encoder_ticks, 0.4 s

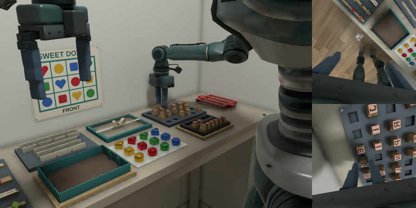R joints 20 47 -13 69 48 -86 -68, 436 -504 47, 0 0 -100, -87 49 0, 27. L joints 88 47 -83 120 -89 95 -107, 384 162 295, 0 0 -100, 0 -100 0, 110. Torso joints 508. Base. Camera 91 515 398, 32 -89 -32, -94 -34 -1
2275,2583,1901,2832,2598,1066,1278,27,3044,2582,1102,3411,1036,3131,829,110,508,0,0,2048

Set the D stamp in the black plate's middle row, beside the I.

2277,2568,1892,2799,2588,1095,1265,27,3044,2582,1102,3411,1036,3131,829,110,508,0,0,2048
